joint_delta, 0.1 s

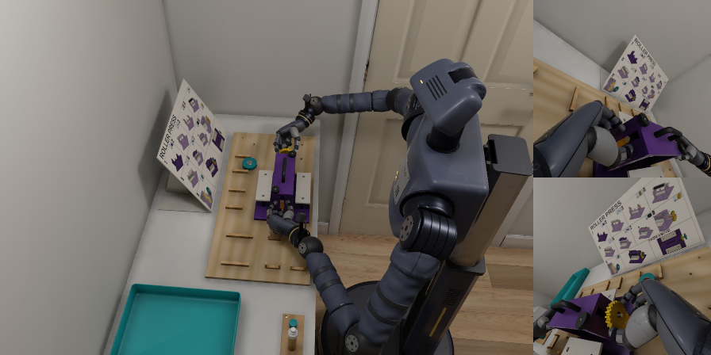R joints 6 58 -18 82 131 -55 -4, 484 -308 913, -15 93 -33, 98 10 -17, 26, tips 16 18 124, 16 73 126, 7 45 62, -10 43 56, -22 41 51. L joints 16 29 -57 109 -4 -19 126, 458 -67 913, 9 -98 -17, -98 -11 17, 14, tips 15 -26 125, 15 -67 125, 6 -44 74, -10 -40 66, -21 -39 59. Torso joints 735. Base. Camera 294 947 2147, 14 -67 -73, -98 -20 0

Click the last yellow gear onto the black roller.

R495497497519493517510485t503526494i502475493m500499501r500500500l500500500 L500493499499498495498499t500500500i500499500m500500500r500500500l500500500
